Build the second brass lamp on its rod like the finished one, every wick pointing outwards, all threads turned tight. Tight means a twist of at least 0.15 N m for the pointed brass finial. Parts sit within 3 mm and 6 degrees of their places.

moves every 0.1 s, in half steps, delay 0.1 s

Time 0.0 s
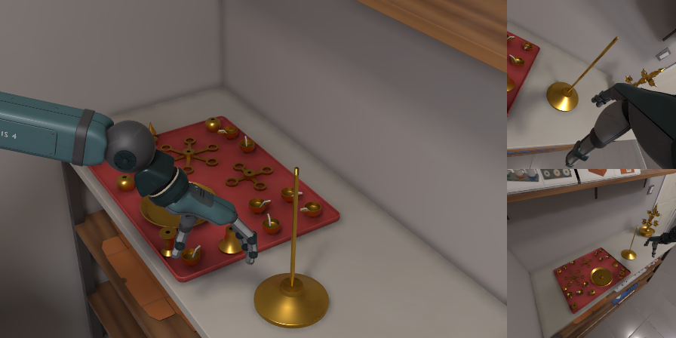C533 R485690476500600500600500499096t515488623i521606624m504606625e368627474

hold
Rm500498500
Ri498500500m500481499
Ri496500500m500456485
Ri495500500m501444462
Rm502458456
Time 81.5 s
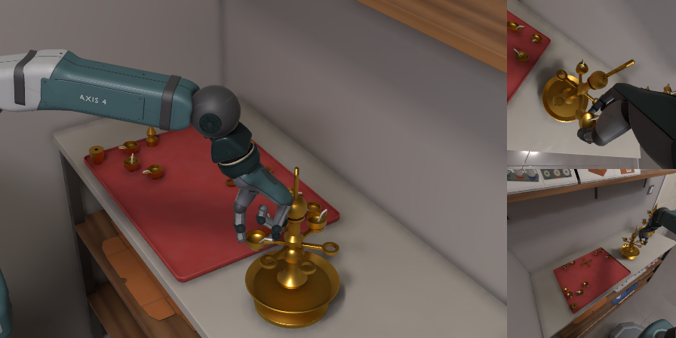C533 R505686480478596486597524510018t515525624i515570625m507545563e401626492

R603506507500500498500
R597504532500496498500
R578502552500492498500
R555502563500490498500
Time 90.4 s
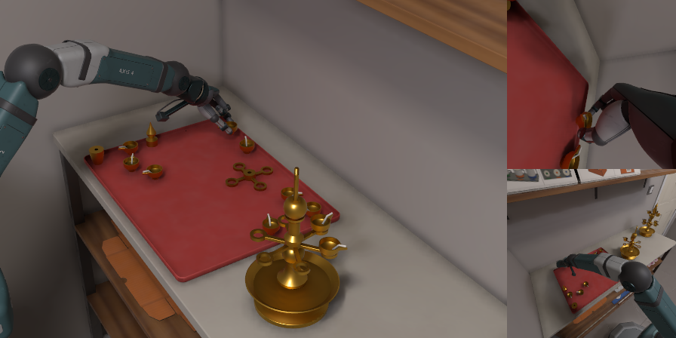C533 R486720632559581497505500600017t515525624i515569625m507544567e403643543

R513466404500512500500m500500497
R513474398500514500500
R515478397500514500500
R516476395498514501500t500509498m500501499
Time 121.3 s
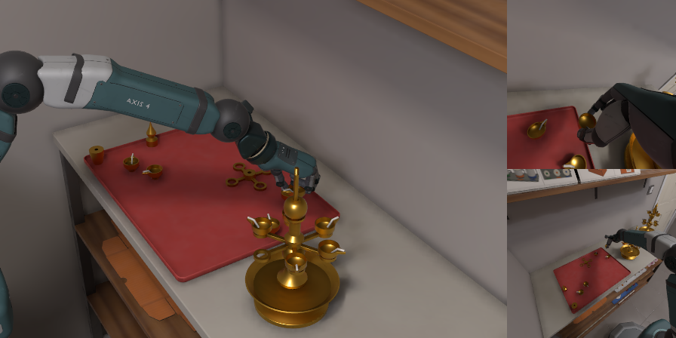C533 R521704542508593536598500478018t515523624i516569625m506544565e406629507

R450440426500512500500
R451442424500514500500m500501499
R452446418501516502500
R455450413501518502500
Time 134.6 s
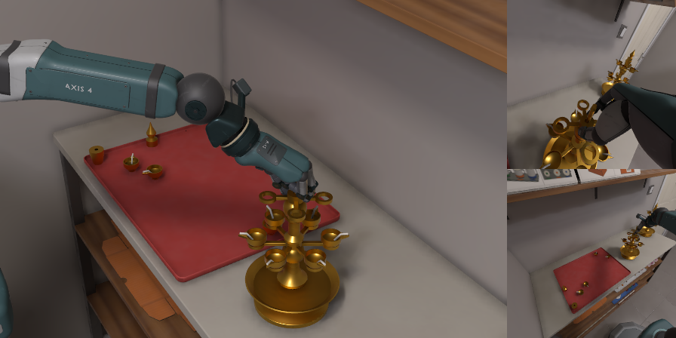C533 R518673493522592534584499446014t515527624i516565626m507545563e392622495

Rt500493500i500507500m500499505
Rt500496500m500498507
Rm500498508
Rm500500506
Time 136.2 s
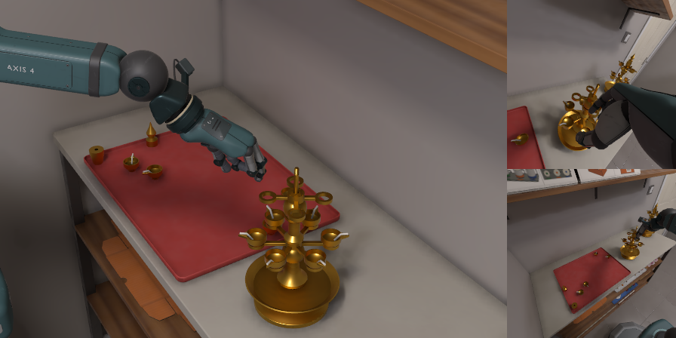C533 R494668503518593532589499455027t515518624i515576626m506544574e371618497

R437528588498476501500
R439532590498476501500
R438532592500476502500
R438534592499474504500
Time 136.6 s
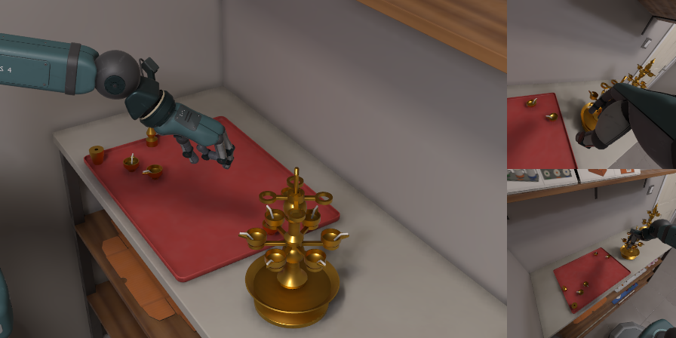C533 R480674520511594533596498471027t515518624i515576626m506544574e360617497

R438534592498472501500
R438536592498472501500
R438536592500472502500
R438536592500472502500
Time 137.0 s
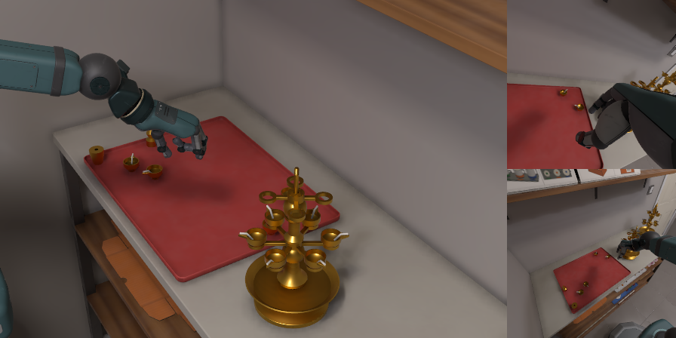C533 R467682538504594533600499491027t515518624i515576626m506544574e353618494

R438536592500470502500
R436538591498470501500
R434536593498468500500
R432536592500468500500
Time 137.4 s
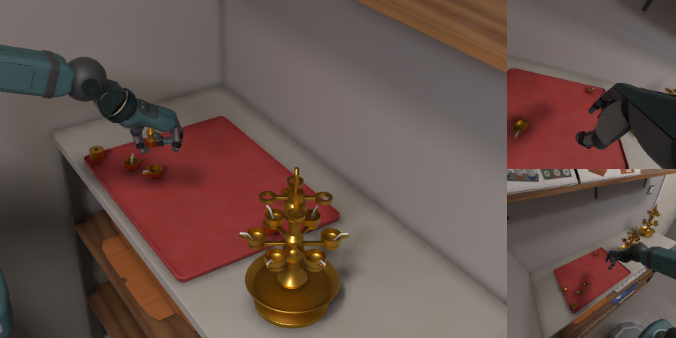C533 R454690556497595531599499513027t515518624i515576626m506544574e353618491

R432536591500470502500
R432536591500470502500
R431536590500470500500
R429536590500468500500
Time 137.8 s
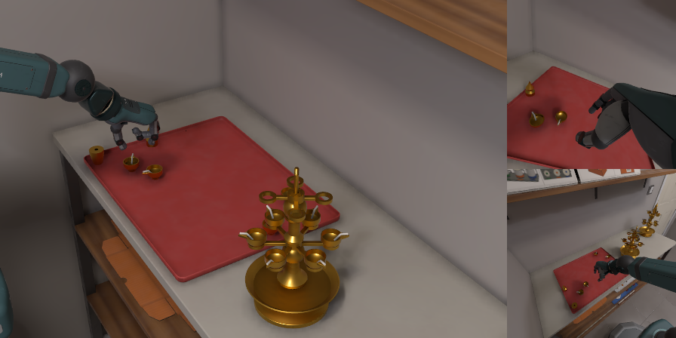C533 R440698574490596528594500534027t515518624i515576626m506544574e356618491

R429536590498468500500
R429536590500470500500
R427536589500472500500
R427538587500472500500
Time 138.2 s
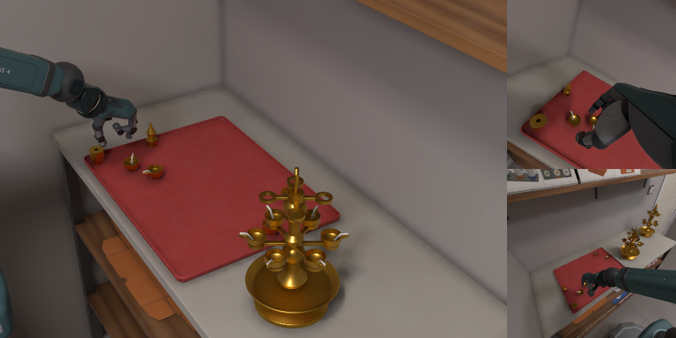C533 R425705591485596524584500554027t515518624i515576626m506544574e362617496

R430540582500474500500
R445542563500480500500
R463536542500488500500
R480522522
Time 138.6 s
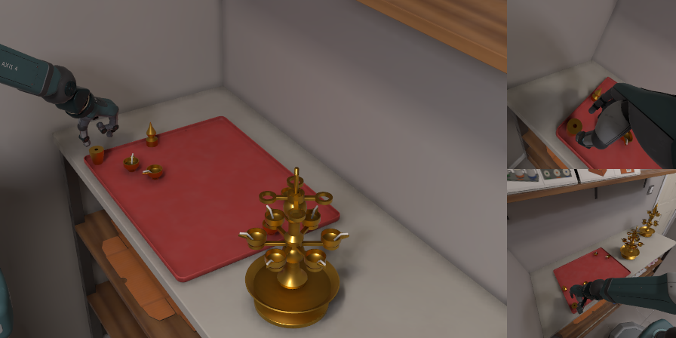C533 R413714605482596520574500567027t515518624i515576626m506544574e368618505

hold
R497500503
hold
R500500502500500500500
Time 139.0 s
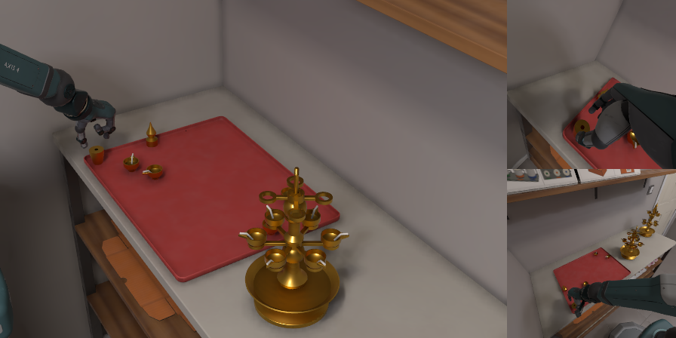C533 R411716607481596520573500568027t515518624i515576626m506544574e369618508

hold
R500508500
R500522500
R498532500
R498532500
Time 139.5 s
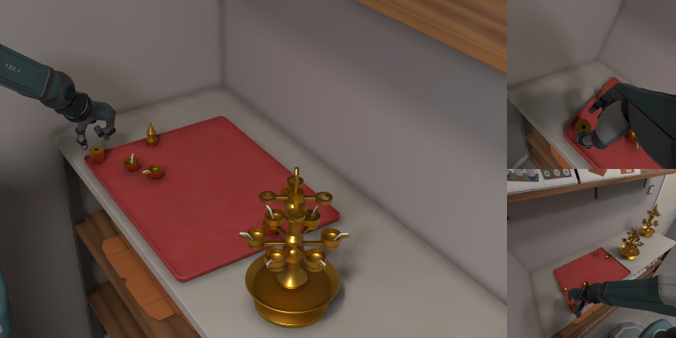C533 R411718607481596520573500568027t515518624i515576626m506544574e370619510

R500526498
R500518498
R500510500
R500504500
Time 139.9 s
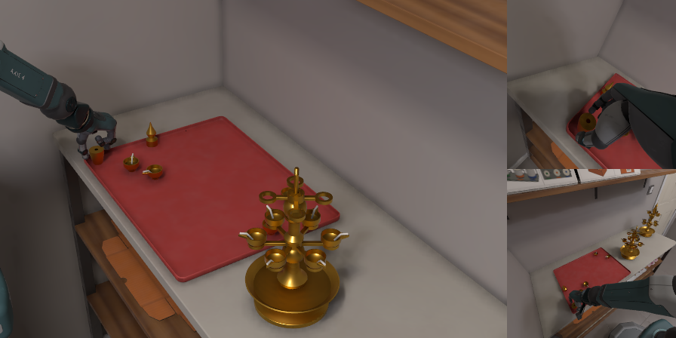C533 R411724607481596520573500568027t515518624i515576626m506544574e371619513

hold
Rt500506500i500493500
Rt500512500i500487500
Ri500487500
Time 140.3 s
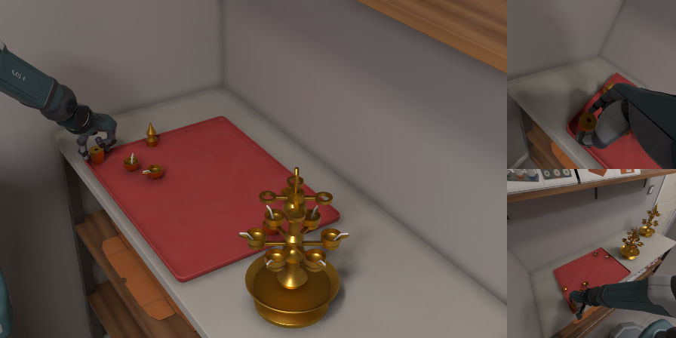C533 R411724607481596520573500568023t515520624i515573626m506544574e371619513

Rt500502500i500497499
Rt501505498i501493497m500500498
Rt502512497i502488496m501500497
Rt502515496i502486496
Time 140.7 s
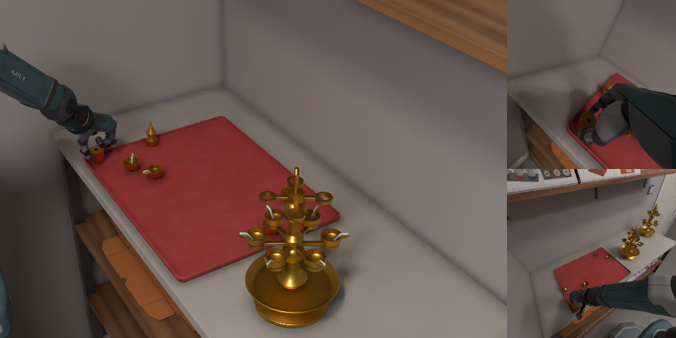C533 R411724607481596520573500568016t515524624i515567625m506544573e371619513

R500494500t502516496i502486496m500500497
R502486499m500500497
R508468492500502500500m500500497
R517450481500506500500m500500497
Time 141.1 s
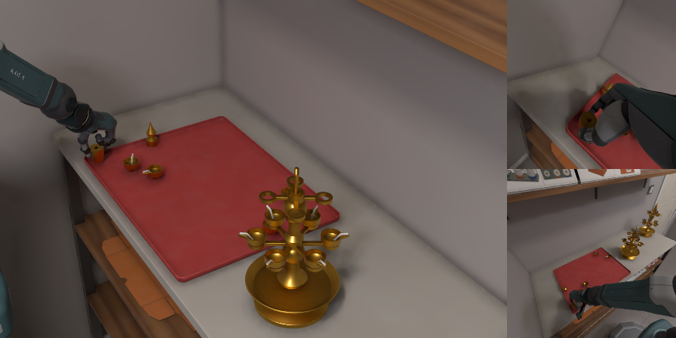C533 R411722607481596520573500568015t515525624i516567625m506544569e371619512

R537438460500512500500
R554436441500518500500m500500497
R565444429500524500500
R570452425500526500500m500500497
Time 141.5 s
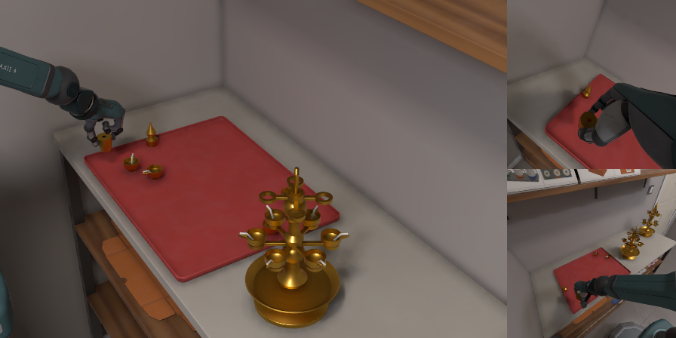C533 R420709598484596522580500560015t515526624i516567625m506544566e367618502

R572456423498526500500
R575456422498526500500
R575454420498526500500m500501498
R573456419500528500500
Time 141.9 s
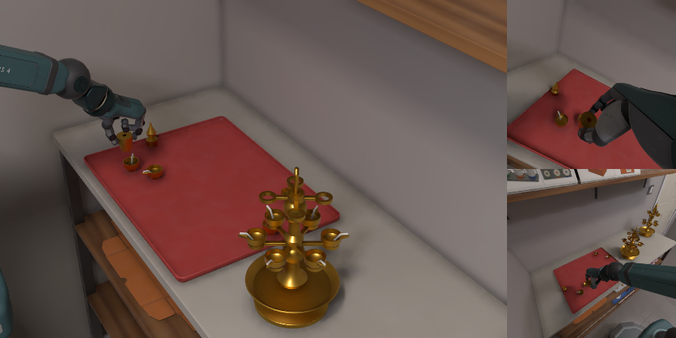C533 R435700582488596525590500544015t515526624i516567625m506544564e361617494

R573456419500528498500
R575456420499526498500
R576454418498526500500
R576454418498526500500
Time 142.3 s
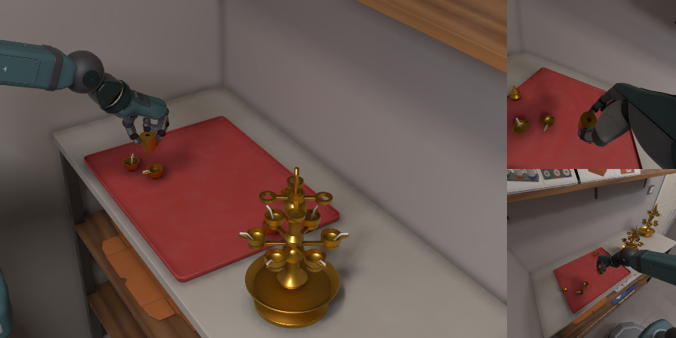C533 R450690566493596527597500525015t515526624i516567625m506545562e357618492

R576454418500526500500
R573456419500526500500
R573456419498526500500
R574454417498524500500
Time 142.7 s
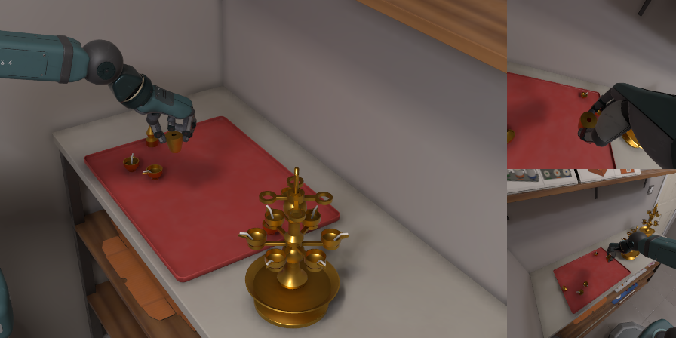C533 R465681550498596528600500506015t515526624i516567625m506545562e357618494

R574456417498524500500
R574456417500522498500
R573454419499522498500
R573454419498520500500
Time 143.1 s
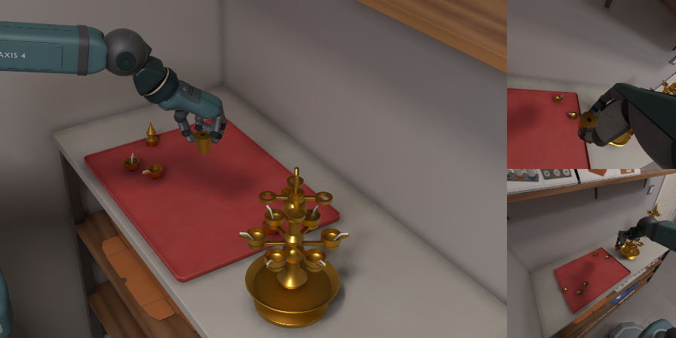C533 R480671534503596528599500489015t515526624i516567625m506545562e363617497

R571456419500520500500
R571454419500520500500
R571452419500518498500
R571454421499516498500
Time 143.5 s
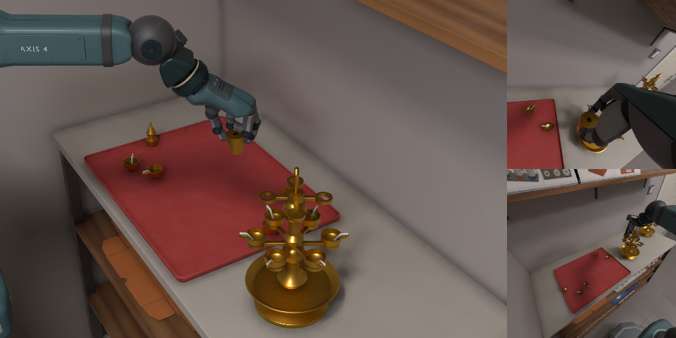C533 R495661518506596527597501475015t515526624i516567625m506545562e374618498

R570454423498516500500
R569454422500516500500
R566460426500514498500
R557472434499512498500
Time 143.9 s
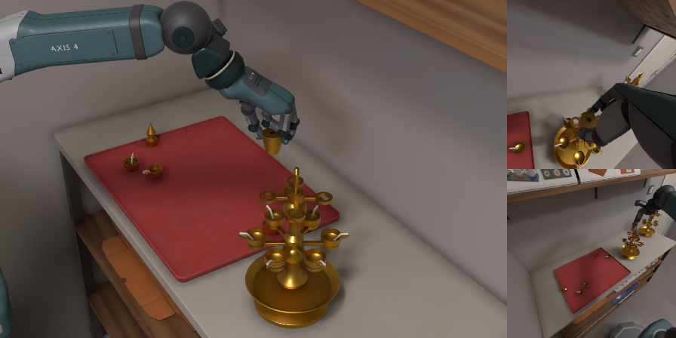C533 R511651502509596526593501464015t515526624i516567625m506545562e389621497

R541494452500508498500
R523516473500504500500
R509514488
hold
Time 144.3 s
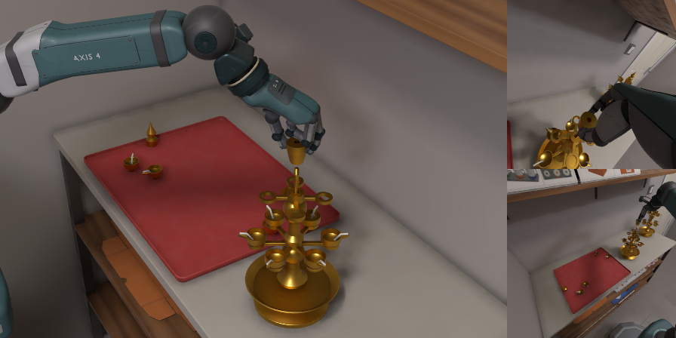C533 R518651494511596525591501459015t515526624i516567625m506545562e399625495

R499500498
hold
R498500500
R500504500497498503500
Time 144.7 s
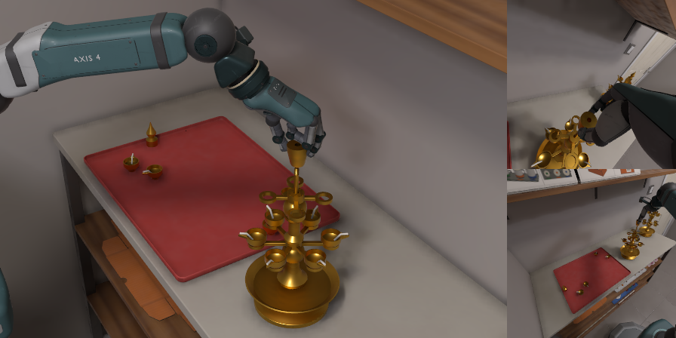C533 R518651493511596525591500459015t515526624i516567625m506545562e399625495

R500508502497494505500
R501512502497496505500
R500512500
R498514500
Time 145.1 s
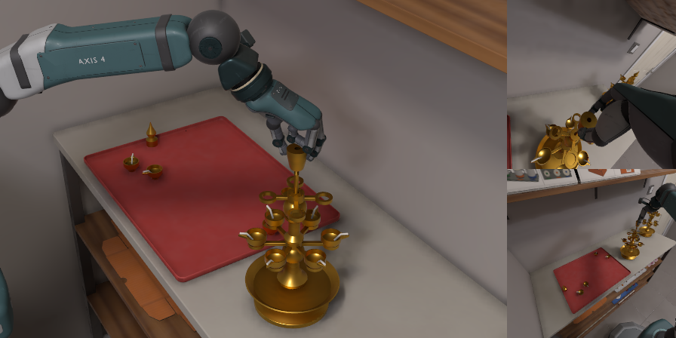C533 R518653493507597524592502462015t515526624i516567625m506545562e401626495

R498518500
R500530500
R500542500
R500546500
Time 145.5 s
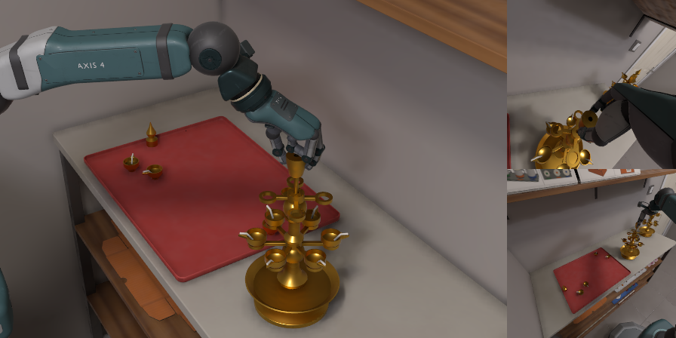C533 R518658493508597523592502462013t516527623i516566624m506545562e400625495

R500536500t502510498i501491498
R498518500t500503499i500497499
Rt500499500i500501500
Rt499497500i500503500
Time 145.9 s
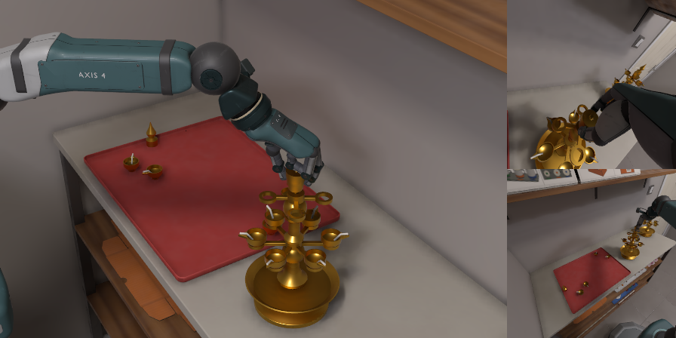C533 R518665493507597524592502462014t516527624i516567625m506545562e398625495

R500498500t500495500i501504500
Ri500503500
hold
Rt500498500i500502500m500499505
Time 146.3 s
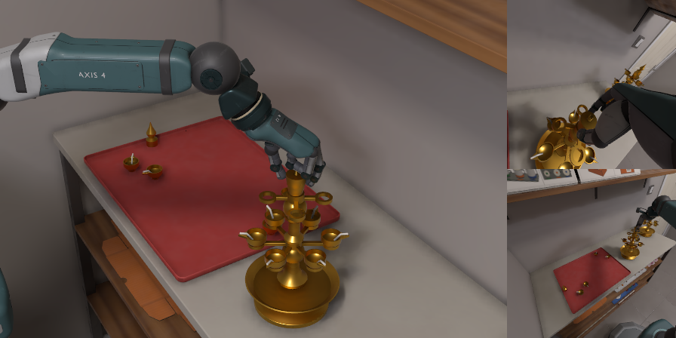C533 R518665493507597524592502462021t516522624i516571625m506545562e398625495

Rt500498501i500503501m500499506
Ri499503501m500501507
Rt499498500m500500506
Rt500499500m500500505
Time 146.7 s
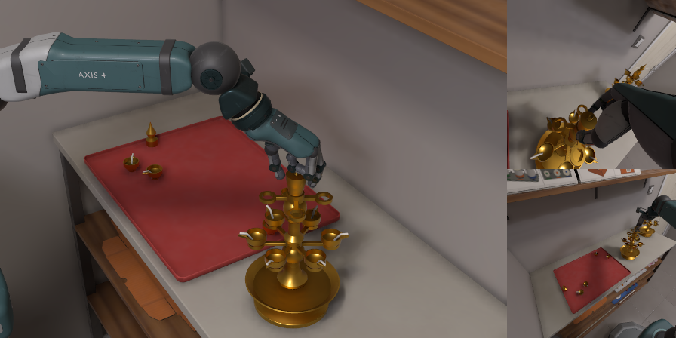C533 R518665493507597524592502462024t516520624i515574626m506545569e398625495

Rm500499504
R500496502
R501482506498496500500
R502470515496492501500m500500501
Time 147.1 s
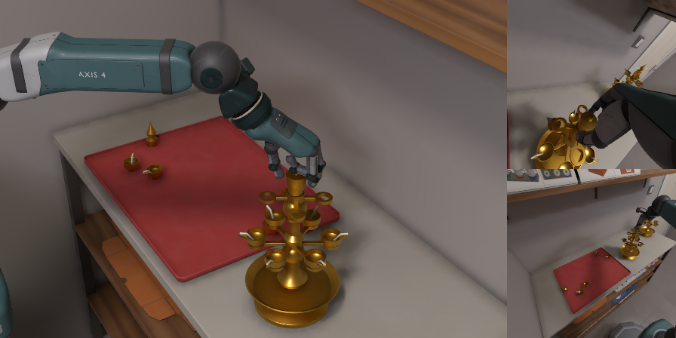C533 R518664493507597523592502462025t515519624i515574626m506544573e398625495

R502480533491484502500
R498500549487476501500t500498500i500502500
R491518562485470501500
R482526564485466502500
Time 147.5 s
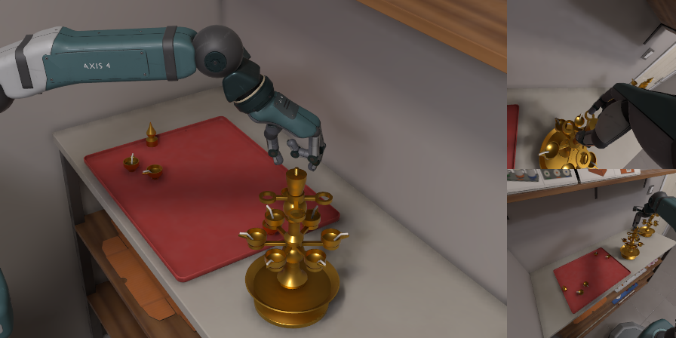C533 R518662501504598517597501475026t515518624i515575626m506544574e400626496

R474530566483466502500
R467530566484466500500
R459530566485466501500
R457532566485466501500
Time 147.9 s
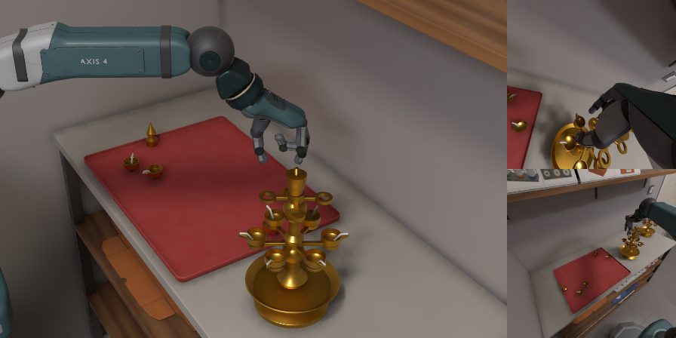C533 R512668514500600505600500501028t515517624i515576626m506544574e396624499

R455534567485464501500
R450534568485464501500
R448536570486464499500
R448536570486464499500
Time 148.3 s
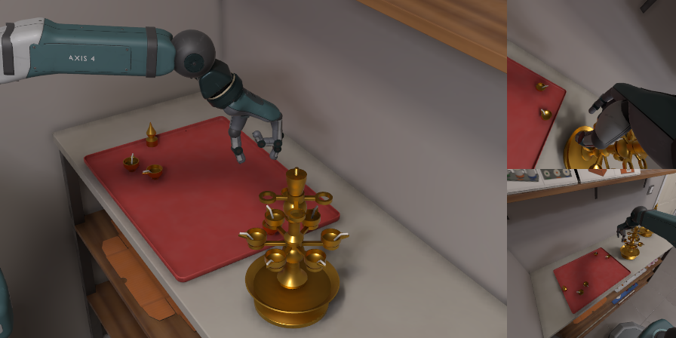C533 R502676527500600494596501527028t515517624i515576626m506544574e389621502

R448536570488464499500
R446536569488466499500
R444536569488464499500
R446536569488464497500
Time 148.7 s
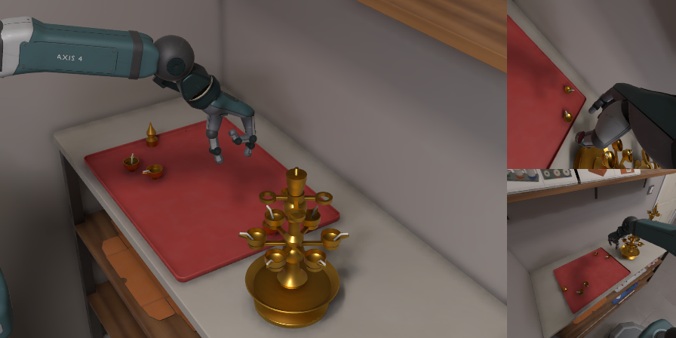C533 R490684541505599484586504551028t515517624i515576626m506544574e382620503

R446536569488464497500
R445536567488464497500
R445536567488464497500
R447536565490464498500
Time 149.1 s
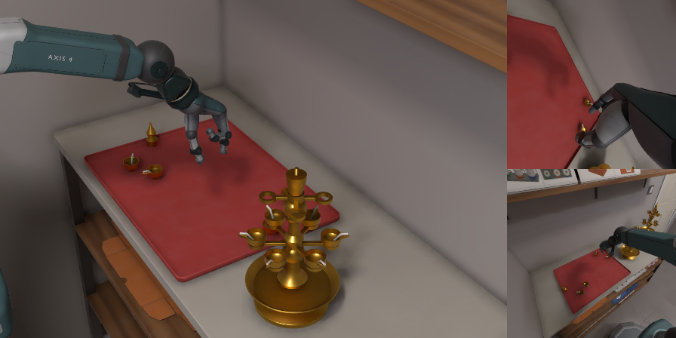C533 R479691554513597477569508572028t515517624i515576626m506544574e378619504

R447536565491464496500
R447534563491464496500
R446534561491464496500
R446534561491464496500
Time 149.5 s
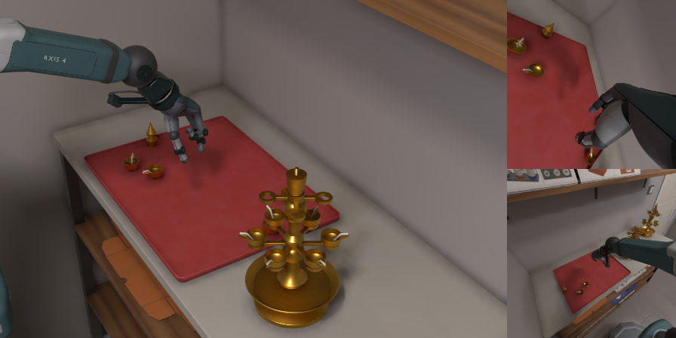C533 R469699567523594474548512587028t515517624i515576626m506544574e377619506

R446532561491464494500
R446534561491464494500
R445534563491464494500
R445534563491464494500
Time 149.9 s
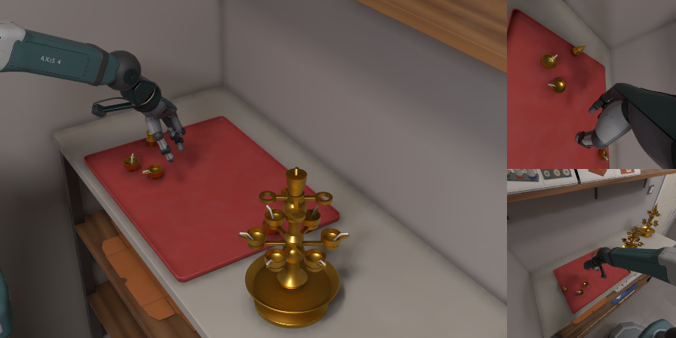C533 R458706579534591475524517596028t515517624i515576626m506544574e376619508

R444536562491464494500
R444540558491466494500
R456542545495474495500
R469538527497482497500
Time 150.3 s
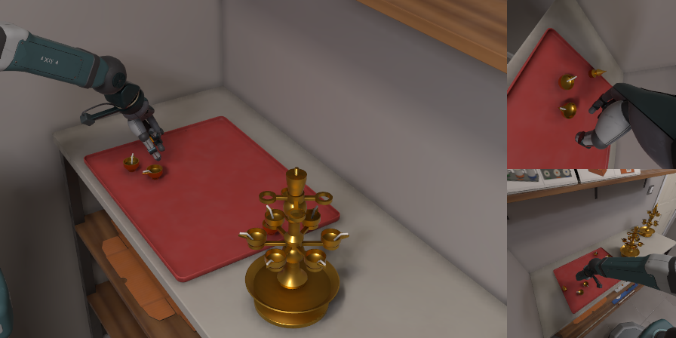C533 R448714591545587479500523597028t515517624i515576626m506544574e377620513

R482522514
R492508506
hold
hold
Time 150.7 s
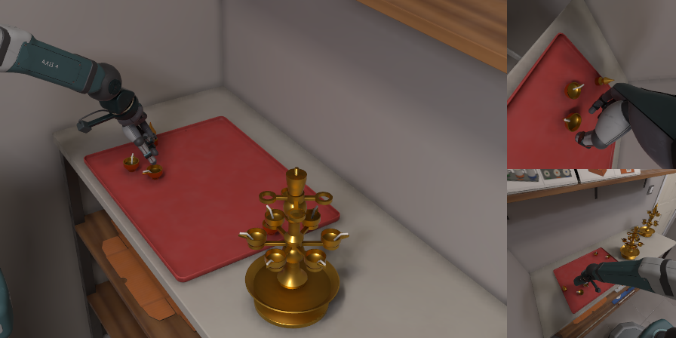C533 R445718594547586481494524597028t515517624i515576626m506544574e378621516

R499514496
R500528492
R500534492
R500530492500502500500
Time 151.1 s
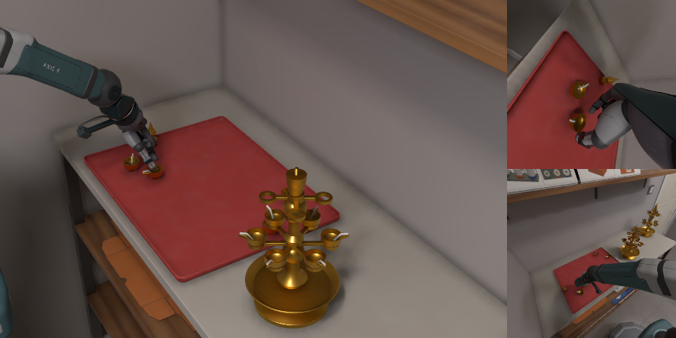C533 R445722593546586481495525597028t515517624i515576626m506544574e379621517

R501522494
R501512496
R499506498
hold
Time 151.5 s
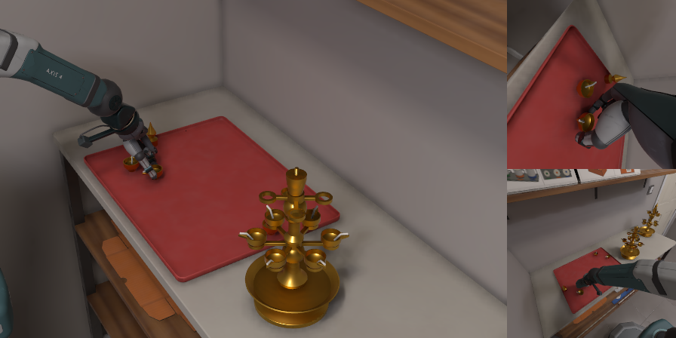C533 R445726592546586480495524597028t515517624i515576626m506544574e380622518

R500500500
Rt500506500i500493500
Rt500502500i500497499
Rt500506500i501493499m500500499
Rt500504500i500494500m499500500
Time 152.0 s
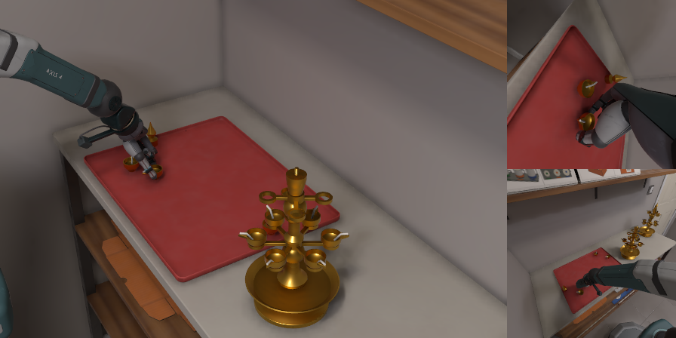C533 R445726592546586480495524597023t515520624i515572626m506544574e380622518

Ri500496500
Rt500501500i500499500
Rt500505499i501496499m500500499
Rt500509498i501493498m501500497
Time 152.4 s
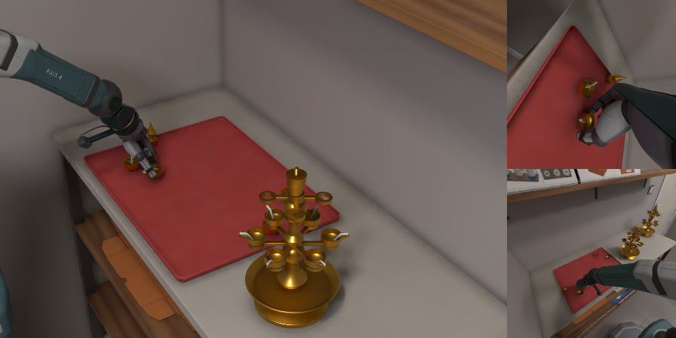C533 R445726592546586480495524597020t515522625i515570626m506543574e380622518

Rt500508498
R500496500t500509498i500491498m500500497
R500488498m500500497
R506468493500502500500i501491498m500500497
